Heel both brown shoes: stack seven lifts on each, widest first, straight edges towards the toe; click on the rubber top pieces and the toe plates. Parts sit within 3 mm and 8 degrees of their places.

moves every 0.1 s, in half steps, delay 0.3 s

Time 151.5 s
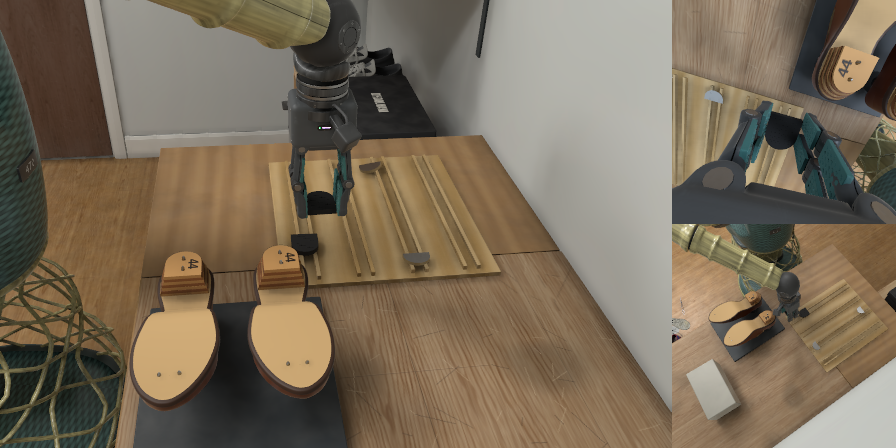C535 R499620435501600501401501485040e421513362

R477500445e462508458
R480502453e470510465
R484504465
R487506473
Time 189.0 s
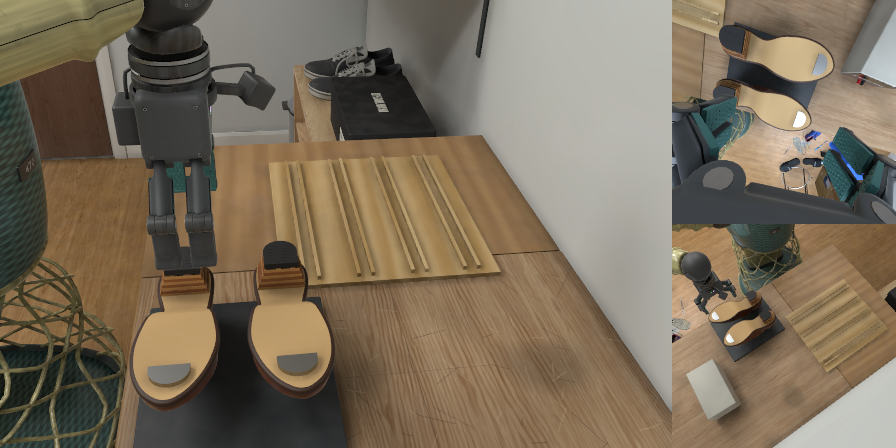C535 R470590377500600500515500401112e376553304

hold
hold
hold
hold
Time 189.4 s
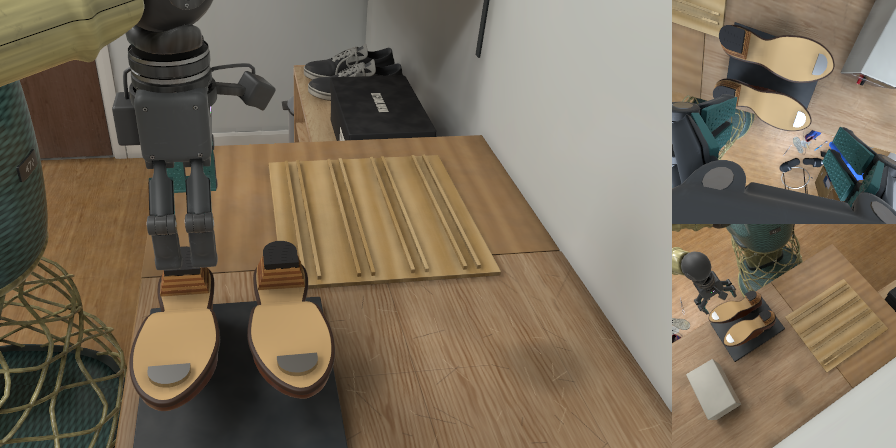C535 R470590377500600500515500401112e376553304

done
